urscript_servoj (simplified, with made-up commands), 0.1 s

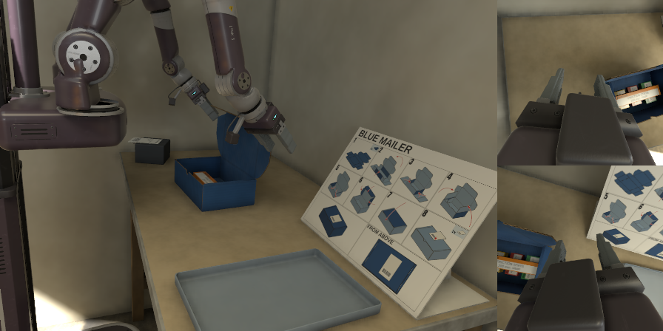R joints 16 18 34 114 -33 -32 -3, 502 -244 1012, 69 11 -71, 32 -93 17, 61. L joints 19 26 25 111 -60 -31 24, 516 242 1006, 63 -25 -74, -37 -93 0, 60. Torso joints 779. Base. Camera -10 -1033 1235, 45 84 -29, 89 -45 8
right: servoj([0.2716, 0.3121, 0.5878, 1.9883, -0.5831, -0.5587, -0.0466])
right: rq_move(90)
left: servoj([0.3338, 0.4576, 0.4350, 1.9313, -1.0510, -0.5360, 0.4105])
left: rq_move(93)
set_torso([0.779])
set_base([0.000, 0.000, 0.0000])

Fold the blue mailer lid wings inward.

right: servoj([0.3293, 0.4565, 0.4187, 1.9512, -0.9953, -0.5183, 0.3527])
left: servoj([0.3230, 0.4679, 0.4182, 1.9226, -1.0675, -0.5131, 0.4370])
